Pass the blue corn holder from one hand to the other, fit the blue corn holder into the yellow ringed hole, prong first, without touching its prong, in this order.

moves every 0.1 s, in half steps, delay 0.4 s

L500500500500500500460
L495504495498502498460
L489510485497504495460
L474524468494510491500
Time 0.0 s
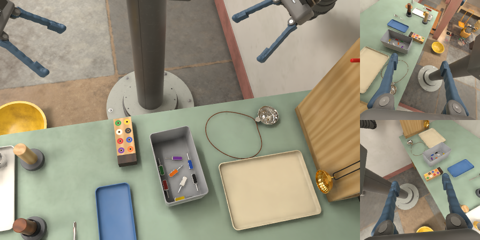C566 R427681373574566488485500401124e329667442 L552679387430565471457494590124e618706448

L458540448489516485500
L445560431490520480460
L441576422493520476460e507464444
L445590419499518475460e504464433
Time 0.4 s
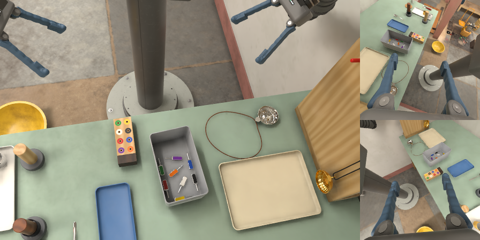C566 R427681373574566488485500401124e329667442 L551680386431566471458495591122e618706448

L456598415507516475460e493472423
L467604413513512476460e481480414
L476606411517508475460e469490406
L476604409518504471461e456494395
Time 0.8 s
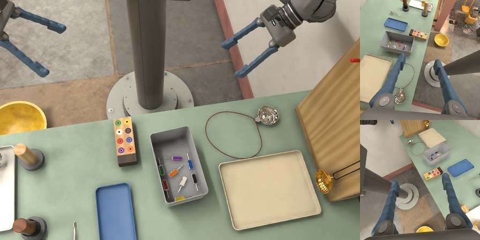C566 R427681373574566488485500401124e329667442 L544688377435572475467503594084e620701441

L473596403517502467500e442492384
L467582395514500460500e429482371
L462568388511498455500
L459552383506498452500
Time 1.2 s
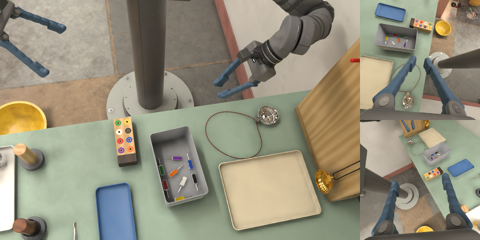C566 R427681373574566488485500401124e329667442 L537707360446583487476499597010e618696427

L457538383502498451500
L457538391500496453500e402422382
L460548400499496455500e407420399
L471564424499496465500e424444431
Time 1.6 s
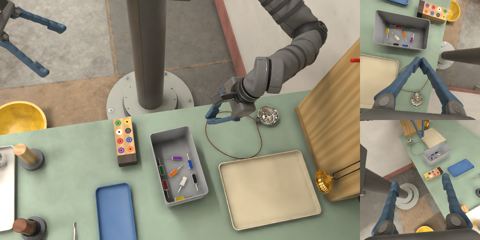C566 R427681373574566488485500401124e329667442 L532721343465594496476495597000e607694406

L483574454498498479500
L492570478
L497556493
L498536498
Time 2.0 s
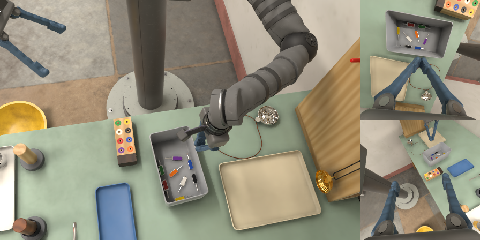C566 R427681373574566488485500401124e329667442 L525729325491600498474499597000e591683386

hold
Le502496500
hold
hold
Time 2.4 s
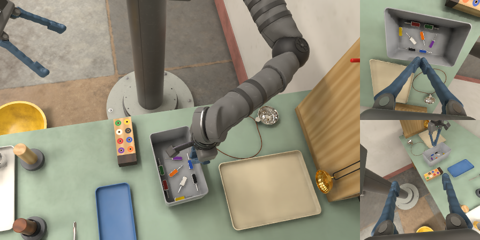C566 R427681373574566488485500401124e329667442 L523740321498600498474501597000e584682381

hold
L493510505
L486522509498502500500
L481548514
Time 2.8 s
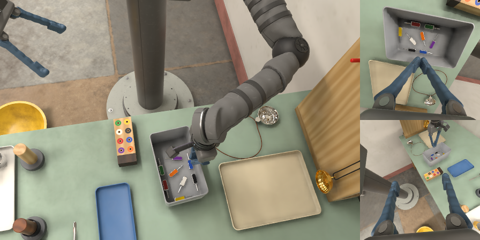C566 R427681373574566488485500401124e329667442 L523741321497600497474502596000e584682381

L480568516
L487584512e492532507
L494588507
L502578502
L502564502
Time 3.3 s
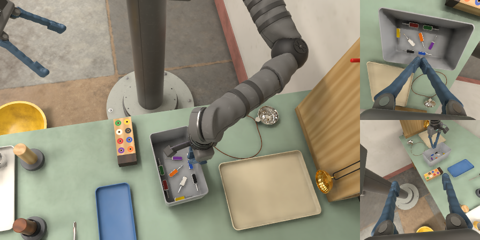C566 R427681373574566488485500401124e329667442 L522744322497600497475502597000e584684382

L502542502
L500526500
L500512500
hold
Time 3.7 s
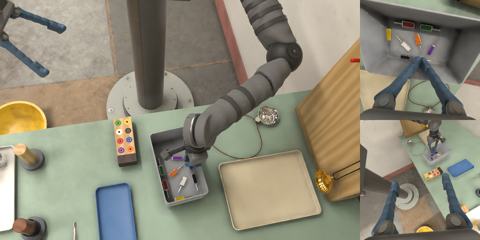C566 R427681373574566488485500401124e329667442 L520757324498600497475502597000e582690383

hold
hold
hold
L500502500
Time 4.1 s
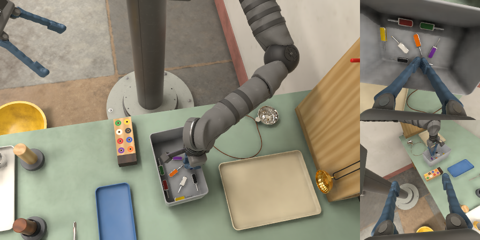C566 R427681373574566488485500401124e329667442 L520764324498600497475503597000e582693384

L500504500
hold
L500502500500502500500
L499500504
L496502509
L494502519500500502500
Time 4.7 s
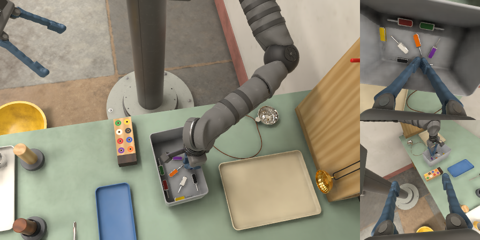C566 R427681373574566488485500401124e329667442 L520765324498600497475503597000e582693384

L490502527497500504500
L489502532495500505500
L487502534495500505500
L486504536496500507500
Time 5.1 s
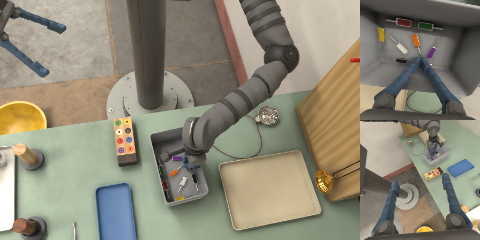C566 R427681373574566488485500401124e329667442 L520765325497600496475503597000e582693384

L484504536497500505500
L485504534
L481504531502500498500
L474504525509500494500
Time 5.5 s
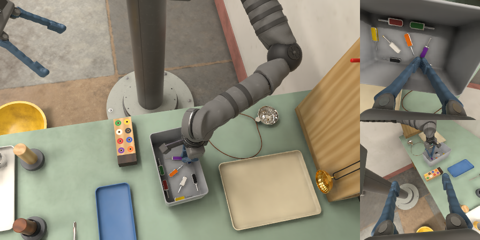C566 R427681373574566488485500401124e329667442 L518765329495600494475505597000e585695387

L468504518515500489500
L465504509513500488500
L465502501508500491500
L472502498
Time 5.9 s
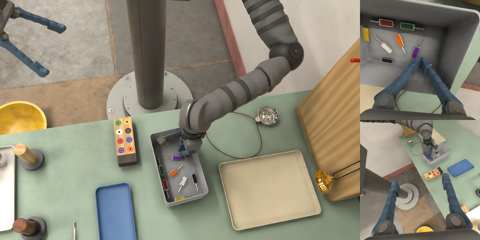C566 R427681373574566488485500401124e329667442 L516765334494600493475506597000e587696389

L478502497
hold
hold
hold
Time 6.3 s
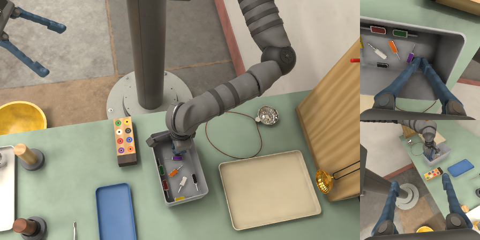C566 R427681373574566488485500401124e329667442 L510765337500600500476500597000e580694384

L498494500500498500500
L500488500502494498500
L500482502505482497500e494482489
L502484502509470496500e489476485
L501488504511460494500
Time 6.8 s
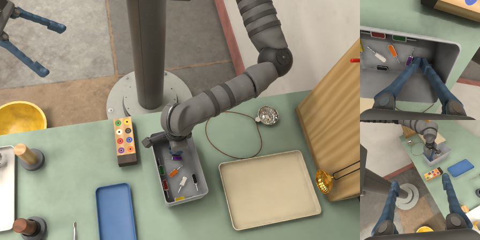C566 R427681373574566488485500401124e329667442 L508765336500600500475500597000e577694382

L501492504512456492500
L501494504512454492500
L501496504512454492500
L501496506514454493500
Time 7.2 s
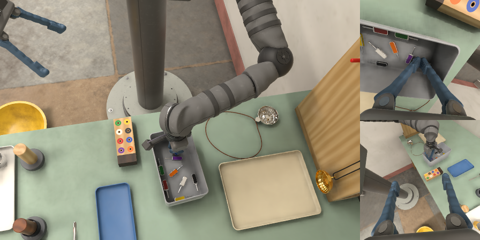C566 R427681373574566488485500401124e329667442 L508763337502600503465498593000e577692381

L501496506514454493500
L501496506512454492500
L501498504512454492522
L499500504512454492500
